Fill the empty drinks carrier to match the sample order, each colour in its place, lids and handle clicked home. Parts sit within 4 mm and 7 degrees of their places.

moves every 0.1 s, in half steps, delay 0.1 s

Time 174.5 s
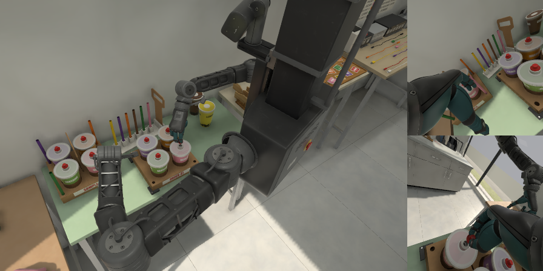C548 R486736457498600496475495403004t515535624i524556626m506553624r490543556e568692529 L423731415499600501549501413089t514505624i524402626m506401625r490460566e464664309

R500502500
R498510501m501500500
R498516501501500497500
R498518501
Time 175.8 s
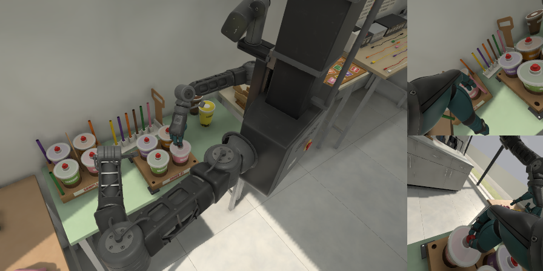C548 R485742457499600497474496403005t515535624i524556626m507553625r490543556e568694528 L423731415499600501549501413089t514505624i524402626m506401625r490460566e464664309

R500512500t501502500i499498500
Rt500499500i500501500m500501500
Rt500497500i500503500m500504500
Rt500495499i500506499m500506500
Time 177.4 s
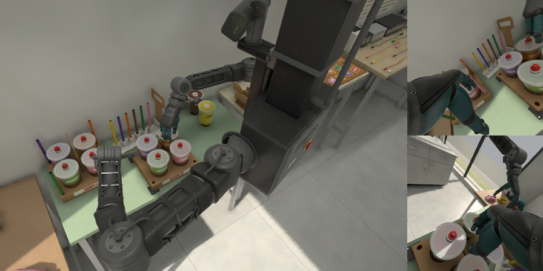C548 R474735463499600498451498413030t514525625i523570625m507570625r490541566e565690528 L423731415499600501549501413089t514505624i524402626m506401625r490460566e464664309

R440488532502540499500
R440490532502540499500
R440488532500540500500e476480492
R442490531501540502500
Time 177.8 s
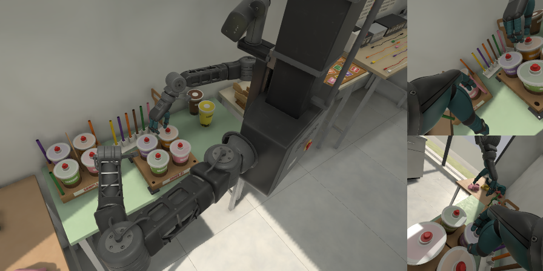C548 R462733469499600498428498430030t514525625i523570625m507570625r490541566e560688526 L423731415499600501549501413089t514505624i524402626m506401625r490460566e464664309

R442488531503538501500
R442490531502538499500
R442488531502540499500
R442490531503540501500
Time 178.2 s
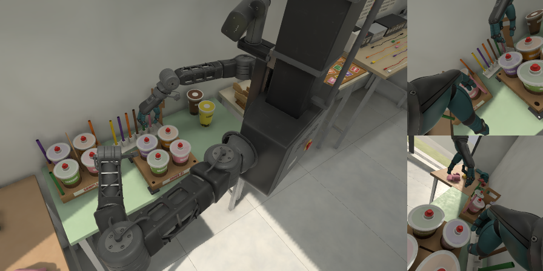C548 R449730475499600499412499453030t514525625i523570625m507570625r490541566e555684524 L423731415499600501549501413089t514505624i524402626m506401625r490460566e464664309

R442490531503540501500
R442490531502540499500
R440488532502540499500
R439488531503538501500
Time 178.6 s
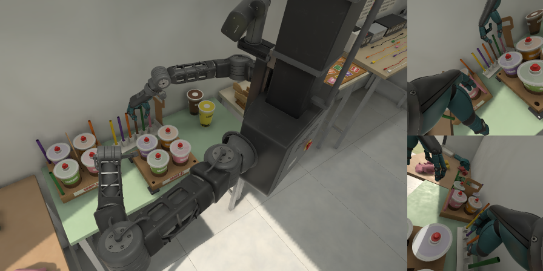C548 R437728482499600500402499480030t514525625i523570625m507570625r490541566e547681518 L423731415499600501549501413089t514505624i524402626m506401625r490460566e464664309

R441490530503538501500e457478459
R446490530503538501500e458476456
R456490524500530500500
R468494516500522500500
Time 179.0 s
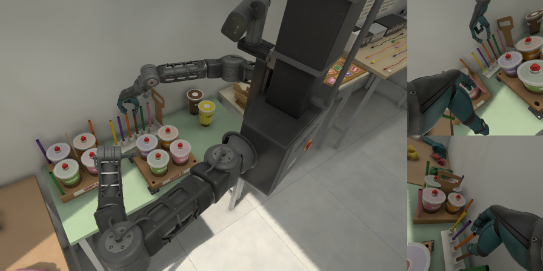C548 R425725488500600501400499508030t514525625i523570625m507570625r490541566e538677510 L423731415499600501549501413089t514505624i524402626m506401625r490460566e464664309

R484498508
R495500503
hold
hold
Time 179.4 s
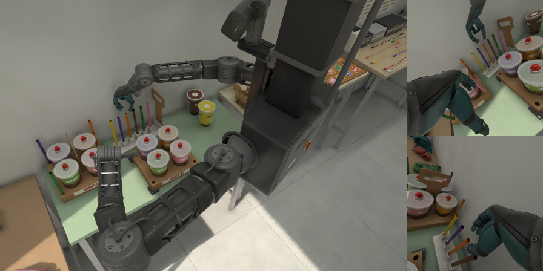C548 R420724490500600501402499518030t514525625i523570625m507570625r490541566e535676505 L423731415499600501549501413089t514505624i524402626m506401625r490460566e464664309

R498514496t501503500i500496500m500496500
R497526495501500502500t501505499i500498499m500498499
R499538494t500502500i500497500m500497500
R499542498t500504499i500499500m500499500
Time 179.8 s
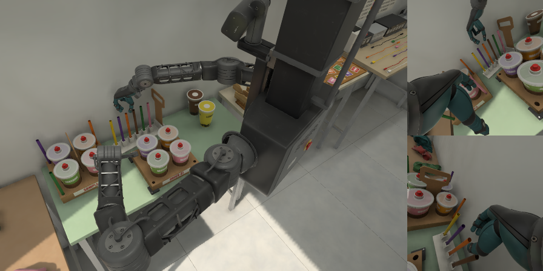C548 R420727490499600501402499518025t515527624i523567625m507567625r490541566e535677504 L423731415499600501549501413089t514505624i524402626m506401625r490460566e464664309

R500538500t500503500i500497500m500496500
R500526500t500503500i500496500m500495500
R500512500t500502500i500496500
R500506500t500503500i500496500m500495500
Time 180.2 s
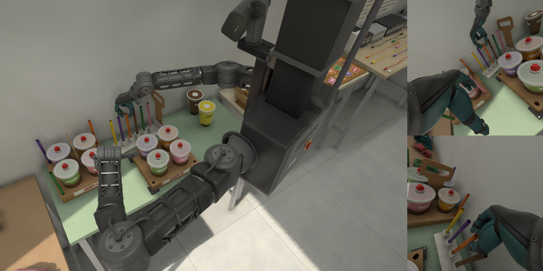C548 R420734489499600501402498517018t515531624i523564625m507563625r490541566e535681503 L423731415499600501549501413089t514505624i524402626m506401625r490460566e464664309

Rt500503500i500496500m500495500
Rt500503500i500496500m500495500
Rt500503500i500496500m500495500
Rt500503500i500496500m500495500
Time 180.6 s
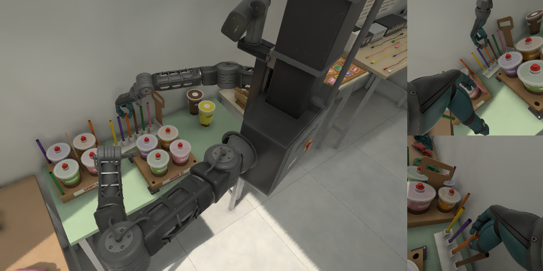C548 R420735489499600502402498517009t515534624i524559625m507557625r490541566e535681503 L423731415499600501549501413089t514505624i524402626m506401625r490460566e464664309

Rt500499500i500496500m499500500
R500496500i500495500m500501499
R500476500i500495500
R503452501t500505499i500500499m500497499
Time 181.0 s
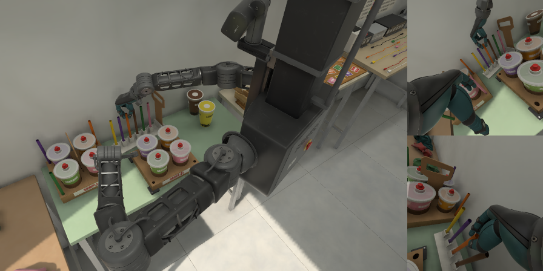C548 R420735489499600502402498517007t515533624i524554626m506556625r490541566e535681503 L423731415499600501549501413089t514505624i524402626m506401625r490460566e464664309

R517430503498500501500t501509498i499499499m500495499r500500498e515470535
R538420505494500501500t500506499i499500499m500496499r500500497e533468557
R572436511488502504500t500505499i499498499r500500497e565484584
R599458515483502506500t499506498i499497498m499495498r500500497e593506596
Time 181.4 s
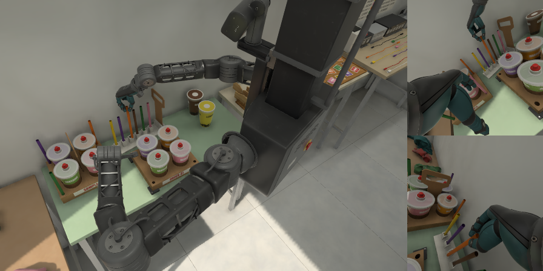C548 R424722490498600500402498518004t516535624i523554625m507555625r490541564e538676510 L423731415499600501549501413089t514505624i524402626m506401625r490460566e464664309

R613472524479500506500t500508498r500500497e608514594
R611472534479500506500t500509497i500497499m499494497e613510582
R606472550480500505500t500510497i500496499r500501497
R600478561480500505500i499496499m500494497
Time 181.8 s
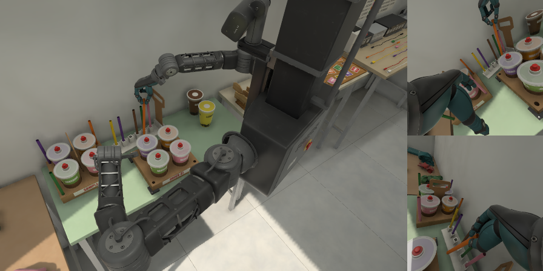C548 R445715494493599487402495519003t516536624i523553624m506555625r490541560e559677529 L424731415500600501549501413089t514505624i524402626m506401625r490460566e464664309

R599498567479500506500r500501497
R595522564477500507500
R587552553479500506500
R575572538480500505500t499510497r500501499e596528508
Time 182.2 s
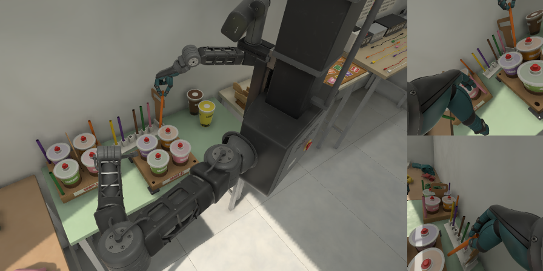C548 R464714507488596473402494520003t516536624i523553625m506555625r490542557e583681538 L423731415499600501549501413089t514505624i524402626m506401625r490460566e464664309

R557570525485500505500
R539552516490502503500
R519526506
R505508502
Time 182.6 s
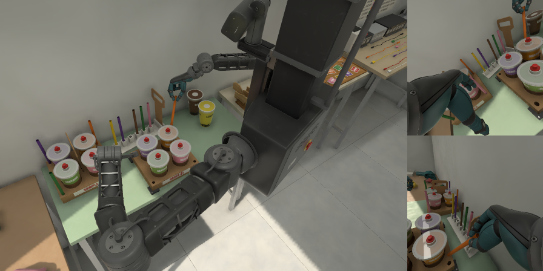C548 R476726513485592463402492521003t515536624i523553625m506555625r490543556e599686539 L424731415500600501549501413089t514505624i524402626m506401625r490460566e464664309

hold
hold
R504510498501498497500
R508518498504498494500i500498499m500493497
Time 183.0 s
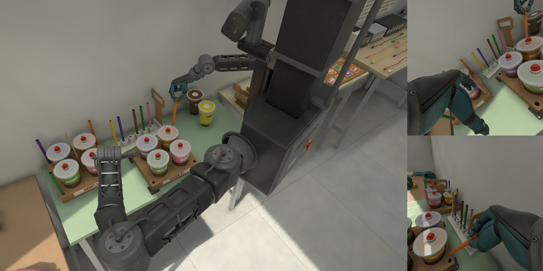C548 R477727513485591462403493521003t515536624i523553625m506555625r490543556e600686539 L423731415499600501549501413089t514505624i524402626m506401625r490460566e464664309

R507520501
R505514506
R503510510
R503508510
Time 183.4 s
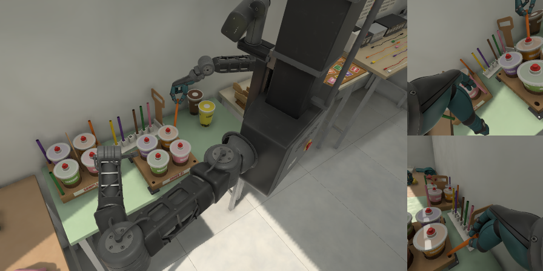C548 R478731513488592464402495520003t516536624i524553624m507555625r490543556e600687539 L423731415499600501549501413089t514505624i524402626m506401625r490460566e464664309

R501508502502500499500
R498506492506500499500
R494502474515500495500
R488496459523500493500t498509497m499492496
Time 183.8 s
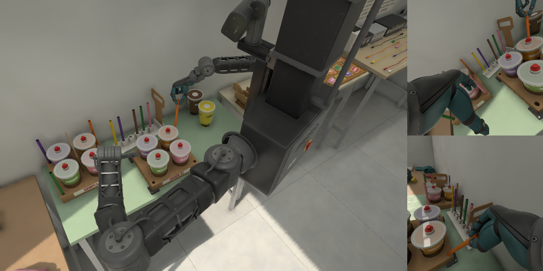C548 R479733514488593465402495520003t516536624i524553624m507555625r490543556e600687539 L423731415499600501549501413089t514505624i524402626m506401625r490460566e464664309

R483494448528500493500
R484494445529500492500
R486494445531500491500e444492495
R485494447531500491500t498508497i500499500e440492492
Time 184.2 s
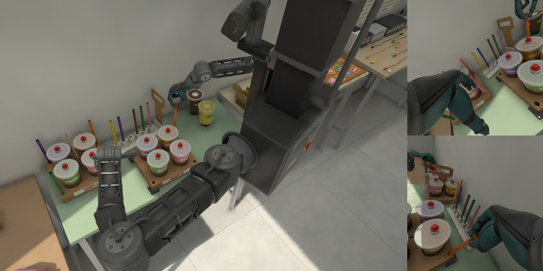C548 R476732505493598483402496520003t515536624i524553624m507555625r490543556e592687538 L423731415499600501549501413089t514505624i524402626m506401625r490460566e464664309

R485494456526500494500t498510497e444492490
R489496465520500495500t498508497
R495498482t498506498i499500500m499493497
R499500494504500498500
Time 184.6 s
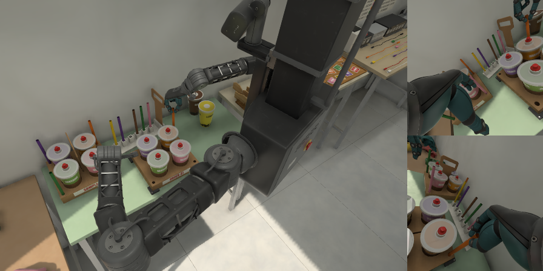C548 R474731497497600502402496519003t515536624i524553625m507555625r490543556e581685537 L423731415499600501549501413089t514505624i524402626m506401625r490460566e464664309

hold
Rm500494497
R499502498
R499516498
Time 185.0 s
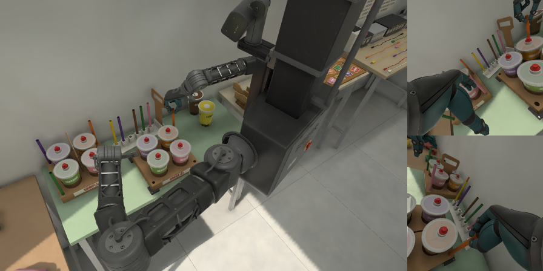C548 R474731496498600504402497519003t515535624i523553625m506555625r490543556e580685536 L423731415499600501549501413089t514505624i524402626m506401625r490460566e464664309

R499532498
R502536499
R502530499t498505499m499495498
R500518500t499502499m500498499
